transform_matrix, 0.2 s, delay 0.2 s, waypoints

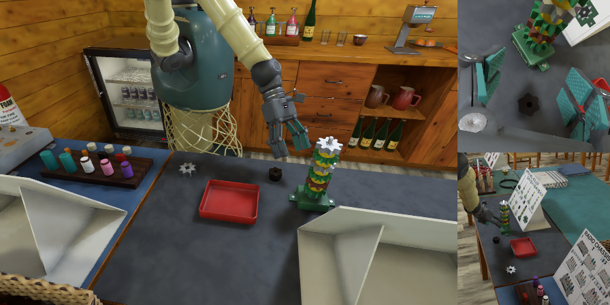R 821 -273 118, 65 -16 -74, -13 -99 9, 79. Camera 1096 -758 500, -60 53 -60, 66 75 0
matrix: 0.750 -0.131 0.648 0.821 -0.036 -0.987 -0.157 -0.273 0.661 0.094 -0.745 0.118; gripper: 0.079

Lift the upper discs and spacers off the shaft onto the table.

matrix: 0.483 -0.289 0.827 0.835 -0.104 -0.956 -0.274 -0.265 0.869 0.046 -0.492 0.138; gripper: 0.085
